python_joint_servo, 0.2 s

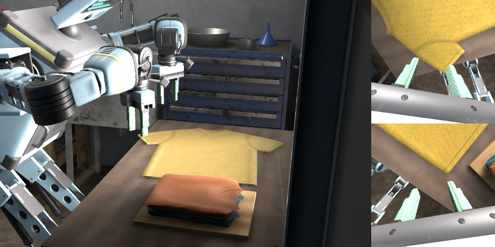R joints 127 45 -82 121 99 -99 23, 431 -180 133, 0 0 -100, 80 -59 0, 54. L joints 140 34 -95 115 106 -89 49, 436 116 144, 0 0 -100, -52 -86 0, 54. Torso joints 332. Base. Camera 863 -1347 575, -23 92 -32, 97 24 1
right.servo_j([2.219, 0.788, -1.424, 2.105, 1.730, -1.720, 0.398])
right.gripper.move(0.054)
left.servo_j([2.443, 0.595, -1.652, 2.012, 1.842, -1.549, 0.860])
left.gripper.move(0.054)
torso.move(0.332)
base.move(0.000, 0.000, 0.000)

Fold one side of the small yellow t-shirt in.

right.servo_j([2.179, 0.791, -1.433, 2.081, 1.682, -1.706, 0.216])
right.gripper.move(0.050)
left.servo_j([2.412, 0.579, -1.659, 2.053, 1.807, -1.524, 0.836])
left.gripper.move(0.050)
